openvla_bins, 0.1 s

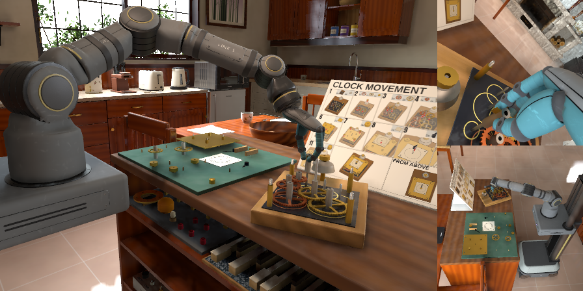R 205 24 732, 3 97 24, 67 16 -73, 5, tips 12 28 104, 21 46 106, 5 45 105. Base. Camera 323, 1 -97 -26

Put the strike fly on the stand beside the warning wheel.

128 130 128 129 128 127 0 128 128 128 128 128 128 128 128 128 128 128 128
